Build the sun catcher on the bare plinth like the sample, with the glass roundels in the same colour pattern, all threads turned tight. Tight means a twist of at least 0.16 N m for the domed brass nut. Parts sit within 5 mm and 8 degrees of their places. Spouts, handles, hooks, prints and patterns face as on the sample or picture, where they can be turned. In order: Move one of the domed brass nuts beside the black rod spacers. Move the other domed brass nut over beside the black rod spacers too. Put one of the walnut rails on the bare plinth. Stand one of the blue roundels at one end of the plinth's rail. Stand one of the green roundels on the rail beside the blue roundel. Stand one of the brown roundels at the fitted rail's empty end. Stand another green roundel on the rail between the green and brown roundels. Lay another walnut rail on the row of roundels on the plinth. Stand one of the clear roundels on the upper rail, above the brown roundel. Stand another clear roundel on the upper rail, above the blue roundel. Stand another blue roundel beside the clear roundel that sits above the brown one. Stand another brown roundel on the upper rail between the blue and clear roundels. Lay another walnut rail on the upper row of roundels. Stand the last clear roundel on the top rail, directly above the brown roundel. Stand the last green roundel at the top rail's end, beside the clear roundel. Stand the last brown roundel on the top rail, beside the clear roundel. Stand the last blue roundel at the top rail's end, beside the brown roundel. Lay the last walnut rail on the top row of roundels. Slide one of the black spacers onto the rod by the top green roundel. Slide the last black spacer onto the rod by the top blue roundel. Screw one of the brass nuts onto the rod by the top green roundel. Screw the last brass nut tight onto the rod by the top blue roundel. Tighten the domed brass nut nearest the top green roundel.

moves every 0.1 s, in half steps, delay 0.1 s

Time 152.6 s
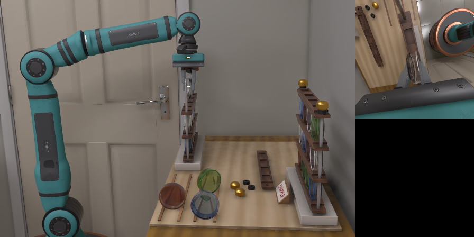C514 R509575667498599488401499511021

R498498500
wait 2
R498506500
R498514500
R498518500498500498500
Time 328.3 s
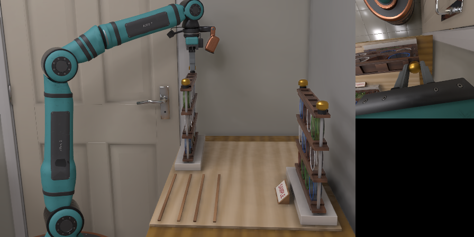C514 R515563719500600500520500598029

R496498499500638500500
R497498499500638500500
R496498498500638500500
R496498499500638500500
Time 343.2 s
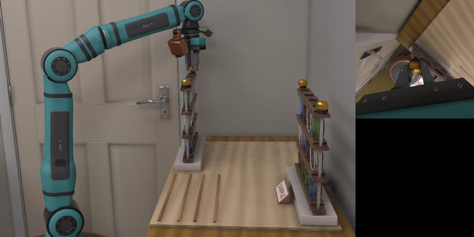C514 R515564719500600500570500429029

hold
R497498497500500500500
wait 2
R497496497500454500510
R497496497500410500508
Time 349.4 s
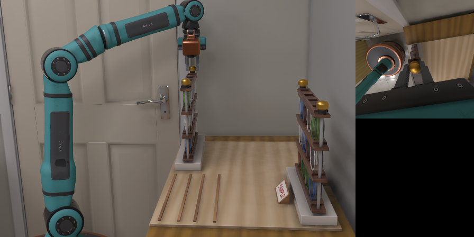C514 R515564719500600500596500474028

R497498497500598500500
R496498498500554500500
hold
hold
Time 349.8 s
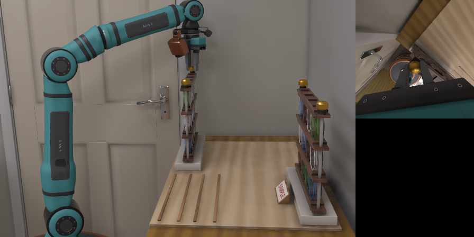C514 R515564719500600500570500429028

hold
hold
R497498497499456501510
R497498497499410501500
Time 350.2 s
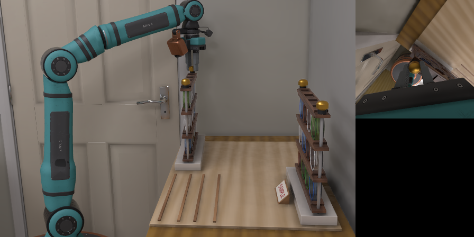C514 R515564719500600500570500428028

R497498497500374500500
R497498500500362500500
R496496500500358500500
R496496499500358500500
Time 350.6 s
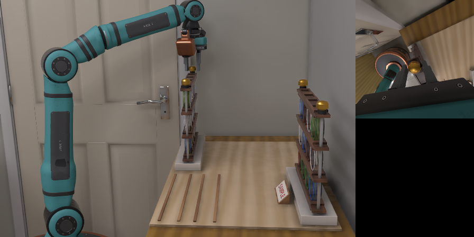C514 R515564719500600500599500487038

R498496500500358500500
R498498498500358500500
R498498499500358500500
R497498498501356498500
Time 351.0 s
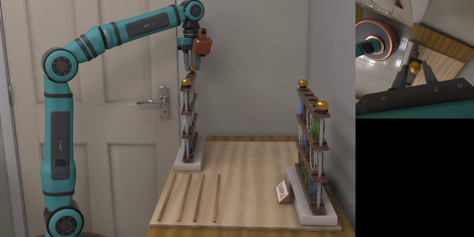C514 R515564719500600500578501562038

R496498499501358499500
R496496498502358499500
R497496499500358500500
R498498498500358500500
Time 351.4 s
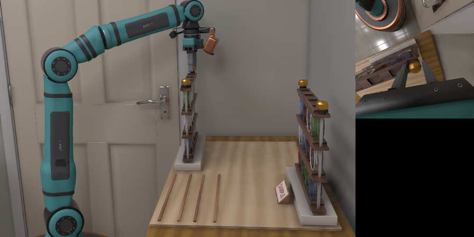C514 R515564719500600500509500600038

R498498498500356500500
R496498499500358500500
R496496498500358500500
R496498499500358500500
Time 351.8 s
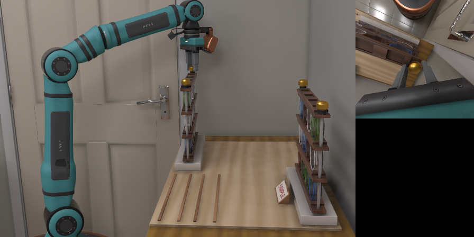C514 R515564719500600500435500576038

R497498497500358500500
R497498499501358502500
R497496499501358502500
R498496498500356500500
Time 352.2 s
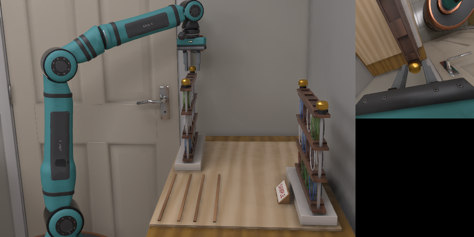C514 R515564719500600500400500505038

R498498498500356500500
R497498497500358500500
R498498499500358500500
R497498500500366500500
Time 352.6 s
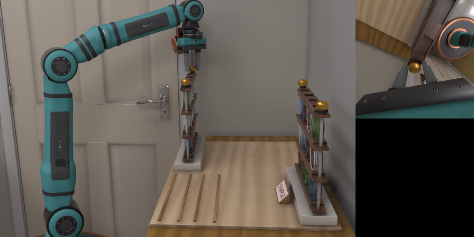C514 R515564719500600500427500432038

R497496500500402500500
R497496499500446500500
hold
R497498499
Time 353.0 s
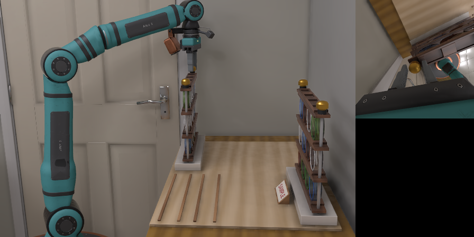C514 R515564719500600500471500404038

hold
R496498499500500500500
hold
R497498497500524500477
R497498497500566500500
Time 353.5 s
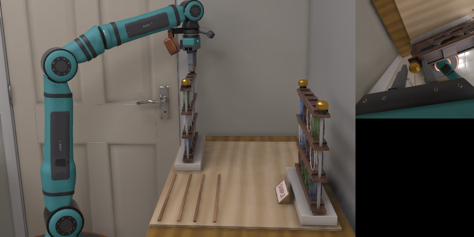C514 R515564719500600500470500405029

R497498499500608500500
R497498499500632500500
R497498499500624500500
R497498500500492500500
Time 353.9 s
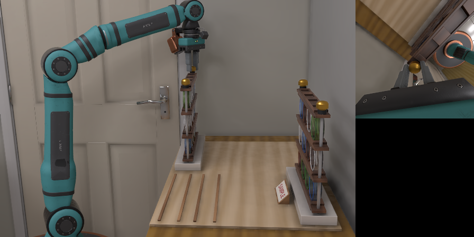C514 R515564719500600500419500441030

hold
R497498498500432500500
hold
hold
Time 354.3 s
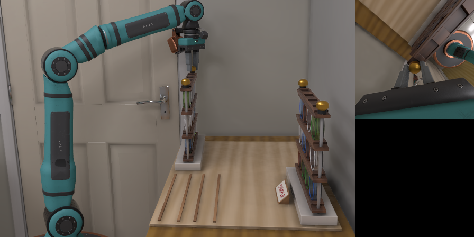C514 R515564719500600500434500425028

R496498498500512500500
R497498500500528500500
R497498500500528500500
hold
